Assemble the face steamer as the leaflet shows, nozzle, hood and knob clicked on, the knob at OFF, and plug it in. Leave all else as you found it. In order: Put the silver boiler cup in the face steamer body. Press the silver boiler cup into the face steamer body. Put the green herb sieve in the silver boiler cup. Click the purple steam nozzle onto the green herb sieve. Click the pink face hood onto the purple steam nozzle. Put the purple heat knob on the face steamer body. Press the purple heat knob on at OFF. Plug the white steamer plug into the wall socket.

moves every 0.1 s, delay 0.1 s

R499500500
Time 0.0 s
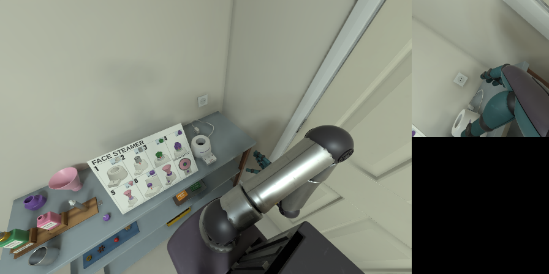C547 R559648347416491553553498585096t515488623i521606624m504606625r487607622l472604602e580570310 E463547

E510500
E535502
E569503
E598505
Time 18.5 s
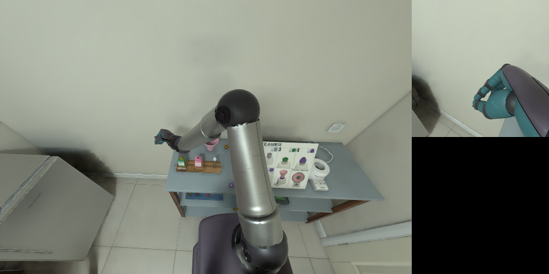C549 R434651374430571504483479596000t515542624i516553626m506544568r490541561l479540555e521552315 E500549

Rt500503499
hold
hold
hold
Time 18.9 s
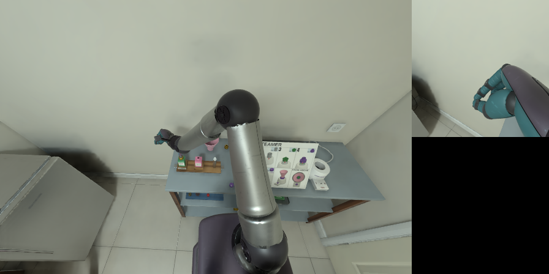C549 R433651374430571504483479596000t515542624i517553626m506544568r490541561l479540555e520552315 E500549

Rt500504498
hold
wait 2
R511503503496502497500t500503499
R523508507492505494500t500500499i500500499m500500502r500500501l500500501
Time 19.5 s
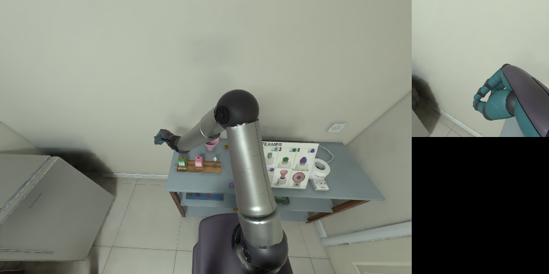C549 R433651374430571504483479596000t515542624i517553626m506544568r490541561l479540555e520552315 E500549

R539514513486509491500t500492500i499507500m500500504r500500502l500499502
R551519515481512488500t500487500i498512500m500500506l501498503
R560523516478514486500t500488501i498512501r500500502l500498503
R564524516476515485500r500500502l500500502
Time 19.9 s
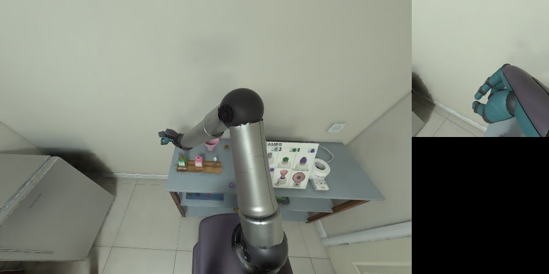C549 R443655377436577500490492599001t515535623i516558625m506544571r490541562l479539556e523551314 E500549

R566525515475515485500l500500501
R567525516475515485500i500501500r500500502l500501501
R567525515476516485500
R568524516476516485500t500501500r500500502
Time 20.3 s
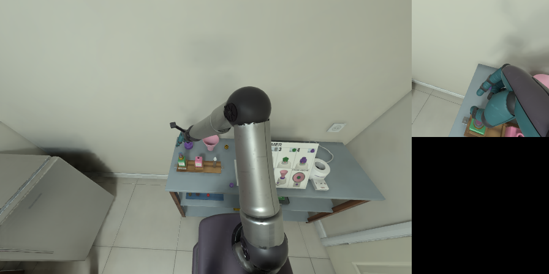C549 R463664382448585487506519598012t515528624i515566626m506544574r490541564l479539559e525550314 E500549

R568522515477517484500l500500501
R570519515477518484500
R571517512477520483500
R572515510477521482500e493520519
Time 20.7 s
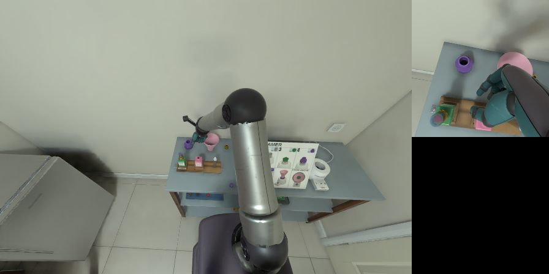C549 R485671387459587474529540587011t515529624i515566626m506544574r490541566l479539560e524553317 E500549

R571514506477521480500e492524521
R570514502477522479500
R568515497476522478500
R567518493476523478500
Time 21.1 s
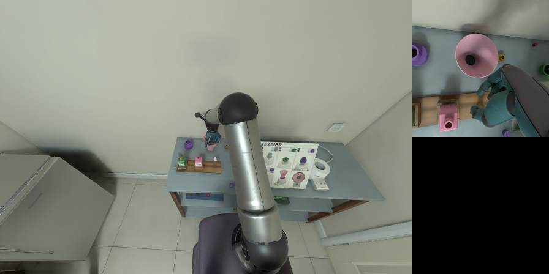C549 R507676389468586460556551566011t515529624i515566626m506544574r490541566l479539560e522559323 E500549

R566521488477524478500
R566525485478525479500
R565528481479524480500
R564532478480523480500
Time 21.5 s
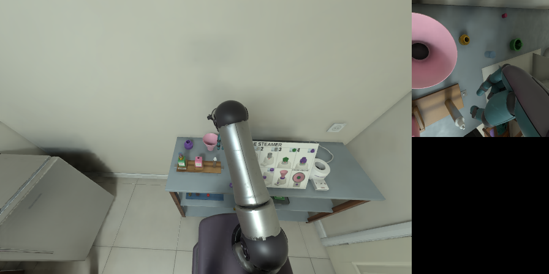C549 R531684385476580444583547530011t515529624i515566626m506544574r490541566l479539560e521575334 E500549

R560536475480520479500
R554540472479516477500
R544542472479508475500
R532541474480501475500
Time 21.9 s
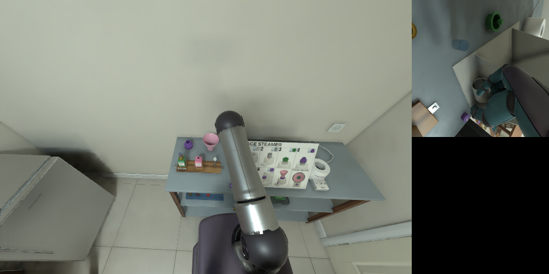C549 R547693378479572434595532505011t515529624i515566626m506544574r490541566l479539560e522589340 E500549

R520534479483496478500
R510525485487495483500
R505515491492496489500
hold
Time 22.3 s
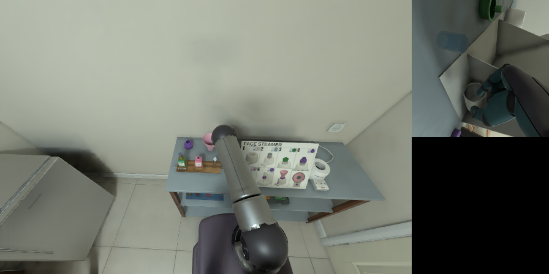C549 R556704371496561421600508501011t515529624i515566626m506544574r490541566l479539560e519609344 E500549

hold
hold
hold
R501502493500499500500
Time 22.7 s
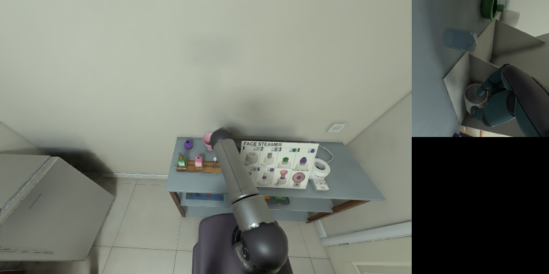C549 R557706370500558419600503503011t515529624i515566626m506544574r490541566l479539560e518613344 E500549

R501505488
R501506484501499500500
R501506483
R501504484
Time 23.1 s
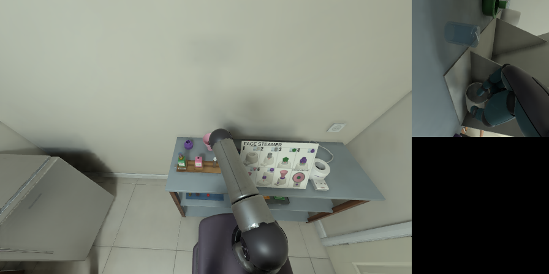C549 R557708367501559419600503503011t515529624i515566626m506544574r490541566l479539560e516611343 E500549

R501503486
R500501490
hold
hold
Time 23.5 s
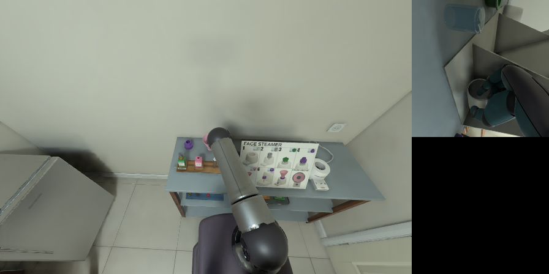C549 R557709363501559419600503504011t515529624i515566626m506544574r490541566l479539560e515610343 E500549

Rt500504500i500494500
R501500499
Rt500504500i500494500
Rt500504500i501494500
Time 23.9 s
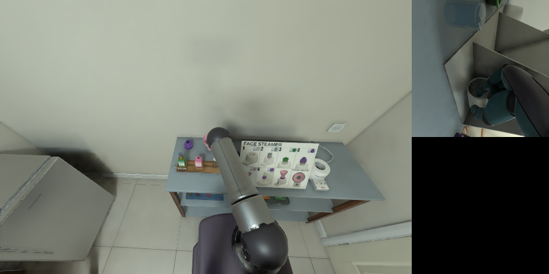C549 R557709363501559419600503504006t515531624i515562626m506544574r490541566l479539560e515609343 E500549

Rt500504500i501494500
Rt500504500i501494500
Rt500504500i501495499
Rt500504500
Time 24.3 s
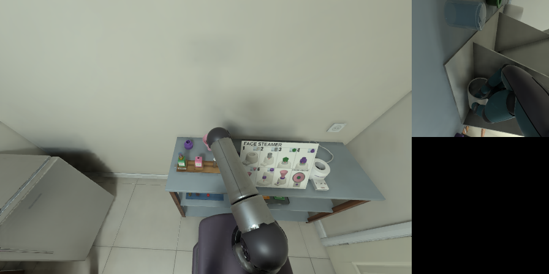C549 R557709363501559419600503504000t515536624i516555626m506544574r490541566l479539560e515610343 E500549

Rt500504500
Rt501504498i501494498r500500499
Rt502513495i503484494m500500498r500500497l500501498
Rt502521490i504475488m500500497l501500497
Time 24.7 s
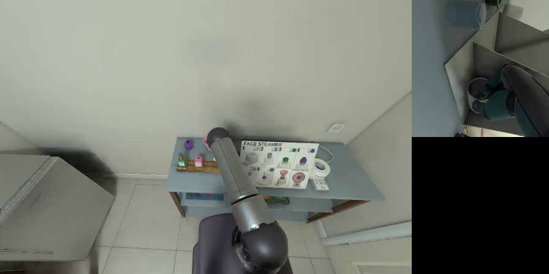C549 R557709363501559419600503504000t515539624i517553626m506544574r490541566l479539560e515610343 E500549

Rt502524489i503475487m500500497r500500497
Rm500500497r500500497l501501497
Rt503523490m500500497l501500497
Ri504476488m500500497r499500497
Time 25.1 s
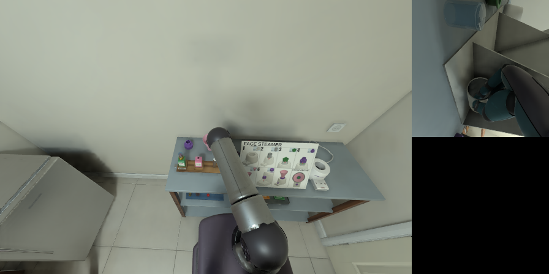C549 R557709363501559419600503504000t515540624i517551625m506544570r491541562l479540556e515610343 E500549

Rm500500497r499500497l500500498
hold
R501500498m500500497r500501497l500500498
hold
Rm500500497l500501498
hold
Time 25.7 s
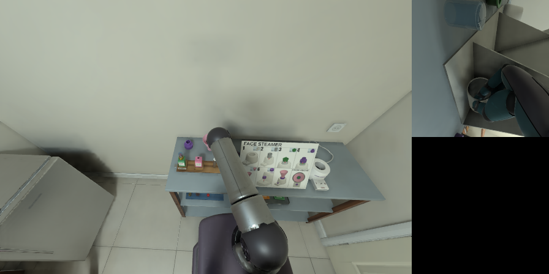C549 R557709362501559419600503504000t515539624i517550625m506544565r490541557l479540552e515610343 E500549

Rm500501498r500501499
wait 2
R500495503500501500500r500501499l500501499
R500490508500502500500
R500486512500503500500
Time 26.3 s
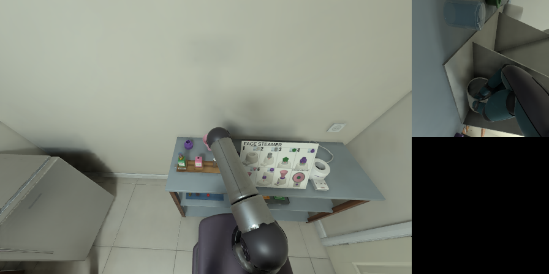C549 R557708363501559419600503503000t514539624i517550625m506545563r490542556l478541551e515610343 E500549

R500484513500504501500
R500483513500504501500
R500482513500504500500t507523490
R500483512500504500500
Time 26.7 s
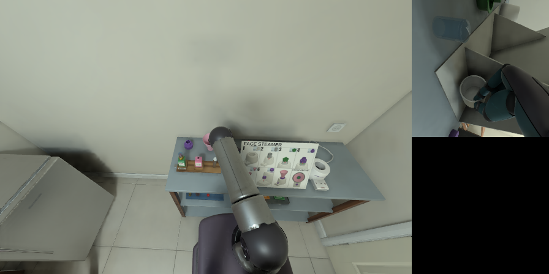C549 R556704367497559419600504499000t511540623i517549625m506545563r490543556l478542551e517609343 E500549

R500485511500504500500t509523490i504478489
R500489508
hold
hold
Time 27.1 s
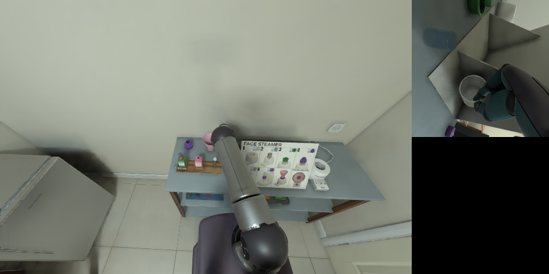C549 R556699371494559420600503496000t512540623i517549625m506545563r490543556l478542551e519609344 E500549

hold
Rt510523490
hold
R501499500
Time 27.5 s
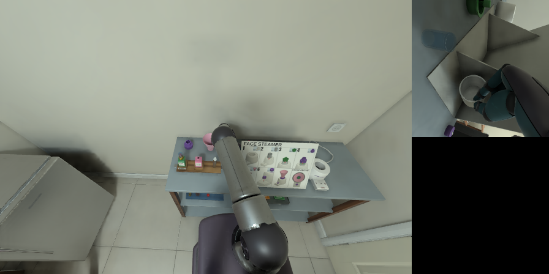C549 R556699371494559419600503495000t512540623i517549625m506545563r490543556l478542551e519609344 E500549

R498494504504499501500t510521491i504480491
R495488509508497501500i503481491
R491480516513495502500t510520491i503482491
R489475520517493502500t510520492i504482492
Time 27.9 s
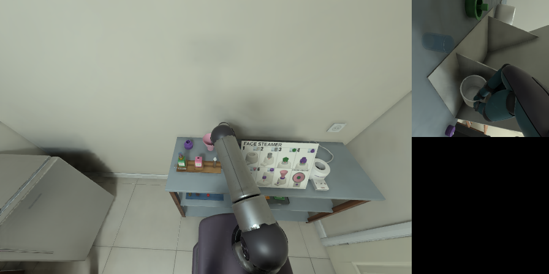C549 R555697373495563422600504497000t513540623i517550625m506545563r490543556l478542551e519607343 E500549

R489472522519492502500t510519492i503483492
R490472522520492502500
R492472522520491503500
R496473522520491503500
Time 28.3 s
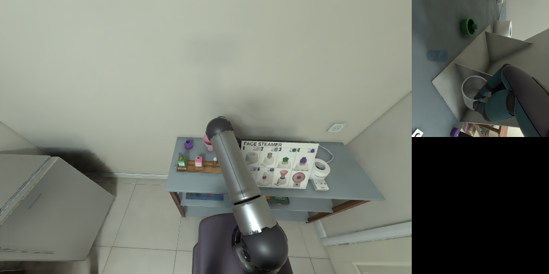C549 R552690381499577436600506507000t514540623i517550625m506545563r490543556l478542551e514594340 E500549

R501473521520491503500i503483492
R507474520520492502500
R514475520520492501500
R523476520520492501500
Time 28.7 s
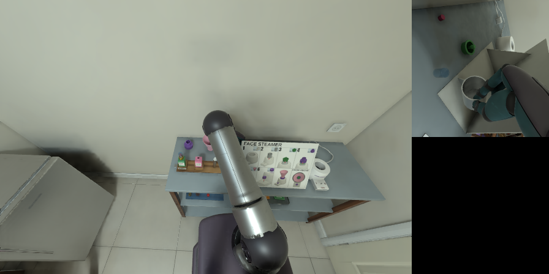C549 R552682388502589454598507517000t515540623i518550625m506545563r490543556l478542551e512582334 E500549

R533476519520492500500
R542477518520492500500
R551478515519493499500
R556479511518494499500e520479493
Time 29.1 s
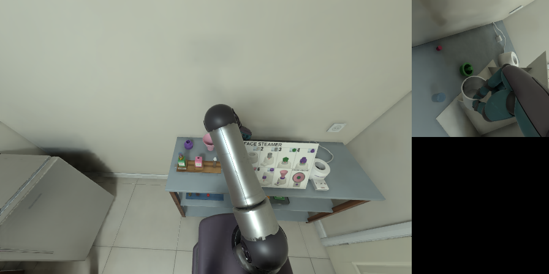C549 R562675396505597474596502527000t515540623i518551625m506545563r490543556l478542551e513573330 E500549

R560480507515495499500
R561481504514496499500
R563482501512497499500
R563482498511498499500
